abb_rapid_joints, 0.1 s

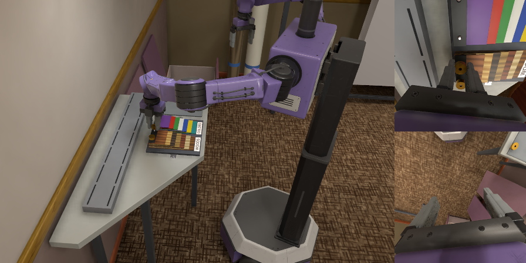R joints 155 73 35 129 74 105 -128, 383 -291 257, 0 0 -100, 62 79 0, 94. L joints 97 52 62 92 -63 -80 162, 533 288 74, 0 0 -100, -98 -19 0, 25. Torso joints 779. Base. Camera -114 1199 935, 34 -70 -63, -89 -45 2
T_ROB_R: MoveAbsJ [154.9,73.2,34.8,129.2,74.2,105.0,-127.8], vmax, fine, tool0;
T_ROB_R: g_MoveTo 94.0;
T_ROB_L: MoveAbsJ [97.4,51.6,62.2,91.9,-63.2,-80.4,162.1], vmax, fine, tool0;
T_ROB_L: g_MoveTo 24.8;
Set_torso [778.7];
Set_base [0.0,0.0,0.0];

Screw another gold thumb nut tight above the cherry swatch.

T_ROB_L: MoveAbsJ [96.8,51.4,61.9,91.6,-63.7,-79.6,161.7], vmax, fine, tool0;
T_ROB_L: g_MoveTo 15.9;
